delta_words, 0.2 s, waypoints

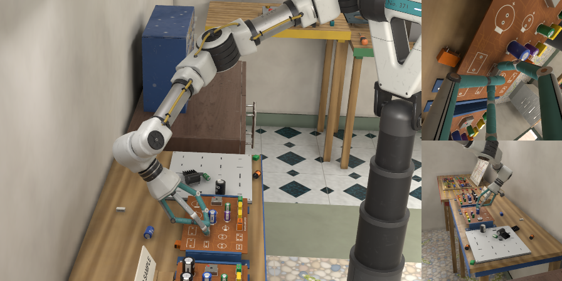R 4 994 1438, 62 78 -4, 78 -62 -3, 24, tips 0 19 187, 18 8 199, -15 7 199. Base. Camera 1033, 1 45 89, 100 -2 0

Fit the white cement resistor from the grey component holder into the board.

R down 2 away 1 tipaway 0 close 15i487497497m512497496 B500500500
